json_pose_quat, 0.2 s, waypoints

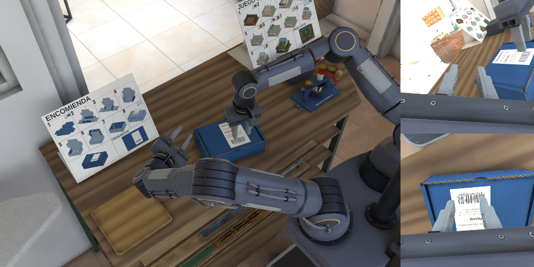R 453 140 107, 1 0 -100, 26 96 0, 40. L 516 332 180, 48 -87 -10, -76 -35 -55, 30. Base. Camera -213 760 1150, 54 -37 -76, -59 -81 -3
{"right": {"position": [0.453, 0.140, 0.107], "rotation": [0.003, 0.133, 0.991, 0.000], "gripper": 0.040}, "left": {"position": [0.516, 0.332, 0.180], "rotation": [0.160, 0.500, -0.548, 0.651], "gripper": 0.030}, "base": [0.000, 0.000, 0.000]}

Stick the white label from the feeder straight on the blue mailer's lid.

{"right": {"position": [0.446, 0.113, 0.142], "rotation": [0.002, 0.133, 0.991, -0.001], "gripper": 0.043}, "left": {"position": [0.515, 0.332, 0.180]}}
